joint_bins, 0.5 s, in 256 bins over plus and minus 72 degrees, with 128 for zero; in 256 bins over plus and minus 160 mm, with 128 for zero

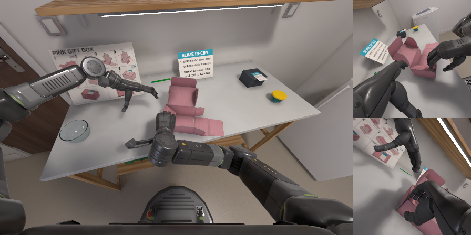R joints 46 5 -74 119 -18 -105 67, 417 64 878, 42 3 -91, 91 3 42, 40, tips 15 19 124, 21 74 126, 4 75 126, -13 75 122, -27 77 110. L joints 91 52 -87 92 117 -59 -23, 492 165 931, -23 -17 -96, -51 86 -3, 96, tips 15 33 109, 21 -127 110, 4 -127 111, -13 -127 107, -30 -122 87. Torso joints 249. Base. Head 0 48. Camera 108 2 1331, 61 0 -79, 0 -100 0

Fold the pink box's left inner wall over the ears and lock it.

128 128 128 128 128 128 128 101 128 128 128 128 128 128 128 128 128 128 128 128 128 128 128 121 120 142 124 137 115 75 255 128 128 128 128 128 128 128 128 128 128 128 128 128 128 128 128 128 128 128 128 128
